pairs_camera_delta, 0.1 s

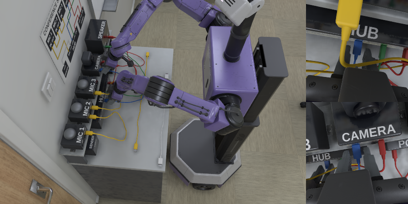R -241 -169 1389, -48 41 78, 9 -86 50, 28. L -218 -14 1414, -47 41 78, 9 -86 50, 28. Base. Camera 1271, -1 -51 -86

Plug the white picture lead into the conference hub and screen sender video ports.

R: position x=+22 y=-9 z=-13 rotation rx=+0.0 ry=+0.2 rz=+0.4 | L: position x=+23 y=-4 z=-17 rotation rx=+0.0 ry=-0.2 rz=-0.2 | base forward=+0 left=+0 turn_left=+0.0
